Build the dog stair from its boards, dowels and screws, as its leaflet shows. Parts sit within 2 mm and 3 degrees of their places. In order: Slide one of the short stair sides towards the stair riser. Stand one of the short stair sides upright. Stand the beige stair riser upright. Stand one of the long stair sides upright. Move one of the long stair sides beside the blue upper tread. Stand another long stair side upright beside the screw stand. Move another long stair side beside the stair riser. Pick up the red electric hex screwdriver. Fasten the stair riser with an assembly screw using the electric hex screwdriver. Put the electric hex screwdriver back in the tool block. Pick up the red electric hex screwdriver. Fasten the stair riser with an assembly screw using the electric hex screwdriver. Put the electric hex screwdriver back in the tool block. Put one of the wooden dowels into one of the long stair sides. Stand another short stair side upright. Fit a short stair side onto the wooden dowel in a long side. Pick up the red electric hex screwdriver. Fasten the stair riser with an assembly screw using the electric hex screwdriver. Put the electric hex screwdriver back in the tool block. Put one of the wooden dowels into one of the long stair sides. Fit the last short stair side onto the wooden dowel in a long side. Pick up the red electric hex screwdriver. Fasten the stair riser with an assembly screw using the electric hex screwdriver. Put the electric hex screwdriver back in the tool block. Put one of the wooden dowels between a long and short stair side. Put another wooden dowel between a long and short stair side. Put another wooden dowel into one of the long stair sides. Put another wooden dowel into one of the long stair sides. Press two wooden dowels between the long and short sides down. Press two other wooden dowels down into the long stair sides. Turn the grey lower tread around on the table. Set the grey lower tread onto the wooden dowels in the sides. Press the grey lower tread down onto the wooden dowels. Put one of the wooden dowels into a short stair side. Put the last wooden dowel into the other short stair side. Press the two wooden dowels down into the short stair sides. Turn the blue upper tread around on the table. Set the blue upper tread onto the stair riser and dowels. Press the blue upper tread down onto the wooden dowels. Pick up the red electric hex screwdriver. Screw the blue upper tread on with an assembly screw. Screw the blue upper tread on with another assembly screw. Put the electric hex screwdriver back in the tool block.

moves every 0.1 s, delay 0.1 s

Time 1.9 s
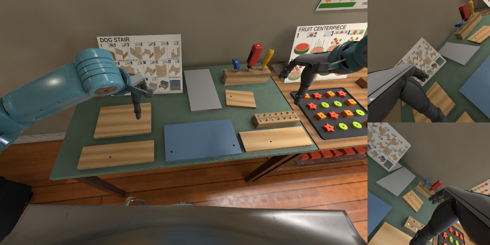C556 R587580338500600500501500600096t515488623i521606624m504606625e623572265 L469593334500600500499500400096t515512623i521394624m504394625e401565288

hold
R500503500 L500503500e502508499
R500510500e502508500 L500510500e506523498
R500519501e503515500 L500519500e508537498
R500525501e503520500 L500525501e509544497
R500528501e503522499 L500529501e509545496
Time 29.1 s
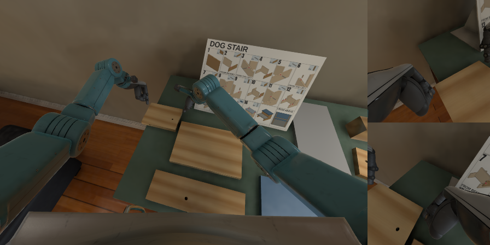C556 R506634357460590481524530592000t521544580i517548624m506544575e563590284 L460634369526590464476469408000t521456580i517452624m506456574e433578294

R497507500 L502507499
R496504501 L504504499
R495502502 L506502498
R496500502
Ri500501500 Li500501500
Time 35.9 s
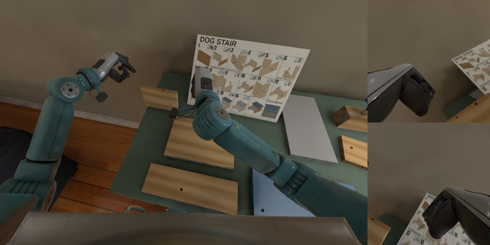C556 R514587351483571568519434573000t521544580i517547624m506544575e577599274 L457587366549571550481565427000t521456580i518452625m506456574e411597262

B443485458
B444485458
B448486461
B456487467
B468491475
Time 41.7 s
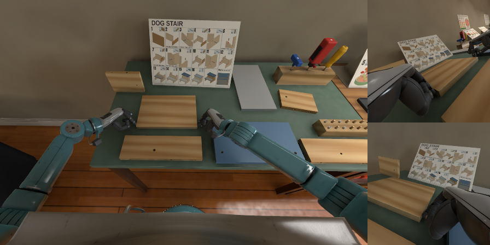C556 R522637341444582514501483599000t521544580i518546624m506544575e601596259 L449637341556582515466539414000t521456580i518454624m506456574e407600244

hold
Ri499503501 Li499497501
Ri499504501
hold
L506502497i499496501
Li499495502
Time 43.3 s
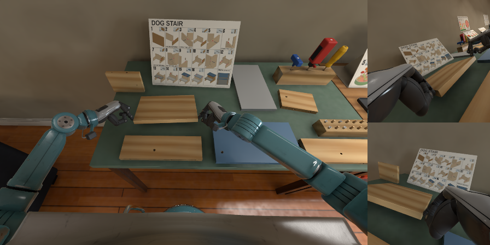C556 R522624341445582515502484599000t521544580i516552626m506544575e604593262 L450624341555582514465538414000t521456580i518456623m506456574e402596244

R492476500 L505477501
R491476500i501496499 L505477501i498488503
R492476500 L505477501
R492476500i500499500 L505477501
R491477500i500498499 L505478501i498489503
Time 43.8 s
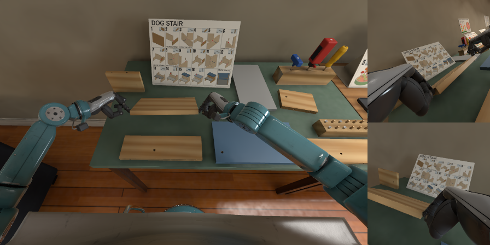C556 R522614342445582515502484599000t521544580i517549625m506544575e604591265 L449614342555582514466538414000t521456580i517453624m506456574e399594246

R491478500 L505479502
R492480500 L504481502i498488503
R492481501i500499500 L504483503500502498500
R491482502497499502500i500501500 L505484503497502498500
R491484502491499502500i500499500 L504484503491501499500
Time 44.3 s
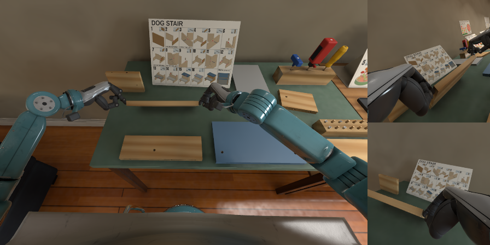C556 R521604344445582515502483599000t521544580i517548625m506544575e604588269 L448604344556582514465538414000t521456580i517450625m506456574e396591249

R491485503487499502500i501497499 L504486504486501499500i498492502
R491487503485499502500 L504488505484501499500
R492489503484499502500 L504489505484501499500i499492502
R492490503484499502500 L504491505484501499500
R492490503485499501500i501497499 L504492505485501499500i499493502
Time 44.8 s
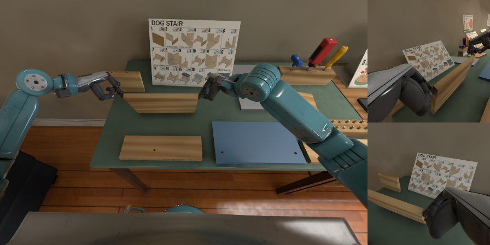C556 R520598345444583497503505600000t521544580i517548625m506544575e601582279 L447598346556583496465519408000t521456580i517451625m506456574e394584260

R492492503486499501500 L504494504486501499500
R492495503487499502500 L505495504487501499500
R493496503488499502500 L505497503488500499500
R493497503489499502500 L505497503489500499500i499494502
R492497502491499502500 L504498503490501499500
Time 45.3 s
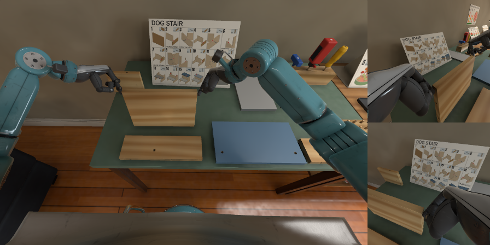C556 R520596347444580476503530595000t521544580i517547624m506544575e595577287 L447595347556579475465496407000t521456580i517451625m506456574e396579270

R493497500493500501500 L505498502493501499500i499494502
Ri500498499 Li499495502
L506499499499500499500
R493499498 L506500499i499494502
R494501498i501497499 L505502499
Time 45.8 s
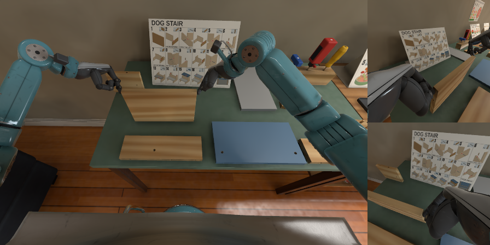C556 R519595348444577469503539592000t521544580i517548624m506544575e593575290 L446595348555577467465486408000t521456580i517453624m506456574e398577274

R494503498 L506503499
R494503498 L506503499
R494503499500499502500i501496499 L506503499
R494503499 L506503499
L506503499
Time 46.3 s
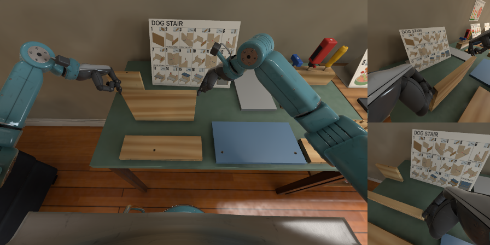C556 R519597348444577469503539592000t521544580i518545623m506544575e593576289 L446596348556576468465486407000t521456580i517453624m506456574e398577274

R494501498i499503501 L506503499
Ri499504501
Ri499505502 Li498490503
Ri499504501
Li498489503
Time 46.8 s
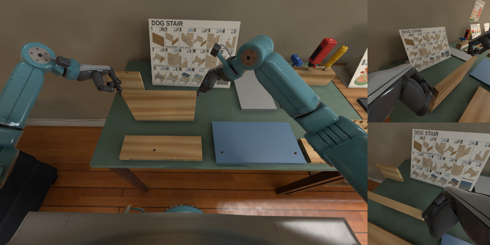C556 R519597348444576469502539592000t521544580i518543623m506544575e593576289 L446597348556576468465486407000t521456580i518455624m506456574e398577274

Ri499504502
Ri499505502 Li498488503
R494501499i499505502 L506502499i498487503
R494501501499499501500 L506503502498501499500
R494501503497499501500 L506503504497501499500
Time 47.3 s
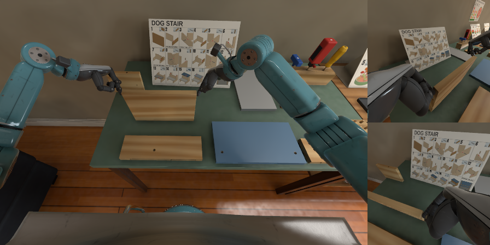C556 R519597348443576468502540592000t521544580i518544623m506544575e592576290 L446597349556576467464486408000t521456580i517454624m506456574e398577275

R494501504496500501500 L506501504496500500500i498487503
R494501504496500500500i499504501 L506501505496500500500
R494500505496499500500i499504501 L506502505496500499500i498486503
R494501504497499501500 L506502505497501499500
R494501501498500501500 L506502503498501499500
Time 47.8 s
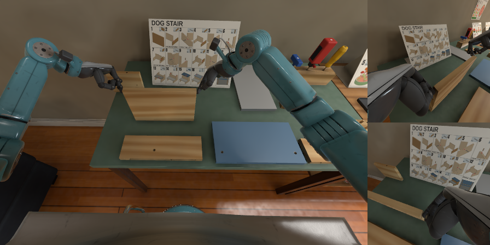C556 R519597351444574464502545589000t521544580i518545623m506544575e590574292 L446597351556574463465480408000t521456580i517453624m506456574e400576278

Ri500502501
R493500498
Ri500499500 Li498486503
hold
Ri500499500 Li498485504
Ri500498499
R498500498i501497499 L502501499
R506498498i501496499 L494500499
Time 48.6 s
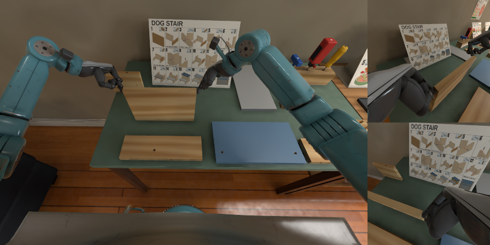C556 R519597351444574463503546589000t521544580i518544623m506544575e589574292 L446597352556573461464480409000t521456580i517451625m506456574e401575280

R511490499 L489492499i498487503
R513478500i500501500 L487478500i499498500
R510469500i499502501 L490468500i501506499
R507466500i499504502 L493467500i501508498
R506469500 L495470500i501507498
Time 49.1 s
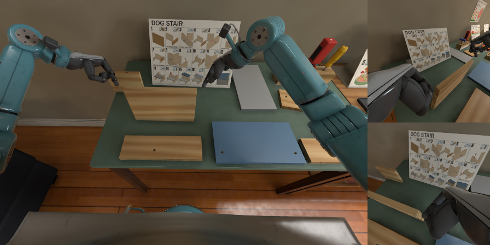C556 R524586351443574463502546589000t521544580i518545624m506544575e592569294 L441586351556573461464480409000t521456580i516445626m506456574e399570281

R504475500 L496475500i501505499
R503483500 L497483500i501504499
L498492500
hold
Li500501500
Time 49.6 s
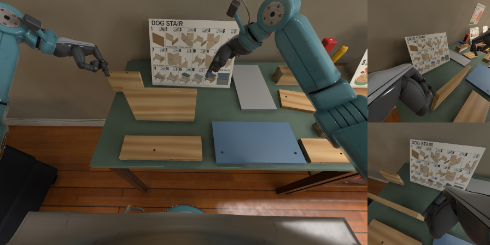C556 R525578351443574463502546589000t521544580i518547624m506544575e593565295 L440578351556573461464480409000t521456580i517451625m506456574e398567283

hold
hold
hold
hold
B493501500
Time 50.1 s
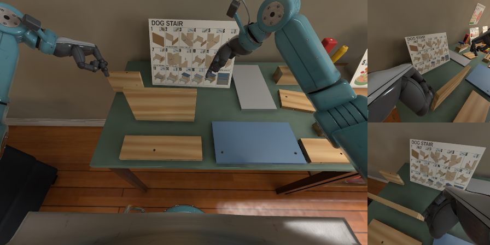C556 R525579351443573463502546589000t521544580i518548624m506544575e593565295 L440578351556573461464480409000t521456580i517452624m506456574e398567283

B479503500
B463504501
B453505501
B451505500
B458505500
